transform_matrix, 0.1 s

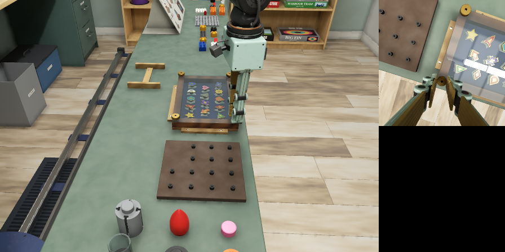R 772 -415 63, 0 0 -100, 61 79 0, 24. Base. Camera 124 -867 589, 57 57 -60, 70 -71 0
matrix: -0.793 0.609 -0.002 0.772 0.609 0.793 0.001 -0.415 0.002 0.000 -1.000 0.063; gripper: 0.024
base: 0.000 0.000 0.000

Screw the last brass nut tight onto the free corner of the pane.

matrix: -0.537 0.844 -0.001 0.772 0.844 0.537 0.002 -0.415 0.002 0.000 -1.000 0.064; gripper: 0.014
